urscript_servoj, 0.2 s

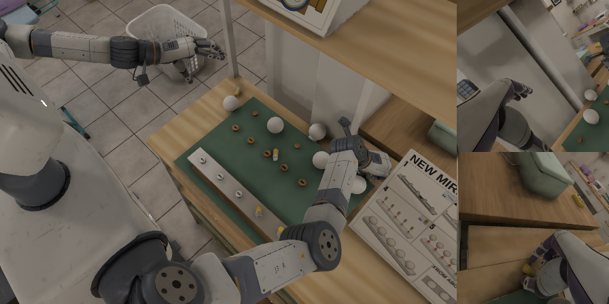R joints 49 12 -54 43 9 -60 78, 715 -209 15, 3 4 -100, 78 -62 0, 14, tips 15 26 125, 15 67 125, 7 43 74, -10 40 66, -21 40 59. L joints 60 86 -78 130 18 -20 64, 505 258 304, 45 -23 -86, -77 38 -51, 96, tips 15 12 123, 21 -106 124, 4 -106 125, -13 -107 122, -28 -104 102. Torso joints 872. Base. Camera 135 -373 1022, 27 45 -85, 74 -67 -12
servoj([0.8540, 0.2024, -0.9492, 0.7529, 0.1549, -1.0489, 1.3577]) # right
rq_move(218) # right
set_thumb([0.015, 0.026, 0.125]) # right
set_index([0.015, 0.067, 0.125]) # right
set_middle([0.007, 0.043, 0.074]) # right
set_ring([-0.010, 0.040, 0.066]) # right
set_little([-0.021, 0.040, 0.059]) # right
servoj([1.0462, 1.4990, -1.3693, 2.2640, 0.3150, -0.3522, 1.1192]) # left
rq_move(0) # left
set_thumb([0.015, 0.012, 0.123]) # left
set_index([0.021, -0.106, 0.124]) # left
set_middle([0.004, -0.106, 0.125]) # left
set_ring([-0.013, -0.107, 0.122]) # left
set_little([-0.028, -0.104, 0.102]) # left
set_torso([0.872])
set_base([0.000, 0.000, 0.0000])

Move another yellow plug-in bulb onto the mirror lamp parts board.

servoj([0.8542, 0.2018, -0.9495, 0.7516, 0.1551, -1.0484, 1.3568]) # right
rq_move(238) # right
set_thumb([0.015, 0.032, 0.125]) # right
set_index([0.015, 0.062, 0.125]) # right
set_middle([0.006, 0.044, 0.074]) # right
servoj([1.0462, 1.4990, -1.3694, 2.2632, 0.3153, -0.3512, 1.1191]) # left
set_base([0.000, 0.000, -0.0002])
